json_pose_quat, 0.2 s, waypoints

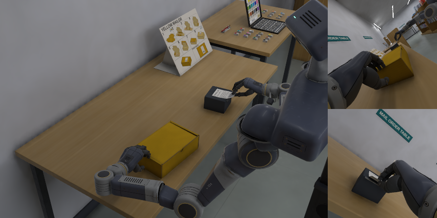R 501 -437 100, 70 18 -69, 67 18 72, 0, tips 16 42 124, 21 54 125, 5 54 125, -12 50 121, -27 51 109. L 526 195 71, 13 -67 -74, -13 72 -68, 31, tips 15 -24 124, 22 -70 125, 4 -70 125, -13 -71 122, -27 -73 109. Base. Camera -208 944 1040, 53 -63 -57, -76 -65 1
{"right": {"position": [0.501, -0.437, 0.100], "rotation": [0.238, 0.563, 0.729, 0.309], "gripper": 0.000, "thumb": [0.016, 0.042, 0.124], "index": [0.021, 0.054, 0.125], "middle": [0.005, 0.054, 0.125], "ring": [-0.012, 0.050, 0.121], "little": [-0.027, 0.051, 0.109]}, "left": {"position": [0.526, 0.195, 0.071], "rotation": [0.036, -0.086, 0.927, -0.362], "gripper": 0.031, "thumb": [0.015, -0.024, 0.124], "index": [0.022, -0.070, 0.125], "middle": [0.004, -0.070, 0.125], "ring": [-0.013, -0.071, 0.122], "little": [-0.027, -0.073, 0.109]}, "base": [0.000, 0.000, 0.000]}

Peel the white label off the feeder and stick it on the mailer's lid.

{"right": {"position": [0.497, -0.438, 0.125], "rotation": [0.238, 0.564, 0.728, 0.309], "thumb": [0.016, 0.051, 0.120], "index": [0.020, 0.045, 0.123], "middle": [0.005, 0.050, 0.123], "ring": [-0.012, 0.049, 0.121], "little": [-0.027, 0.050, 0.109]}, "left": {"position": [0.525, 0.194, 0.066], "rotation": [0.035, -0.086, 0.929, -0.358], "gripper": 0.028, "index": [0.021, -0.063, 0.124], "ring": [-0.013, -0.070, 0.122]}}
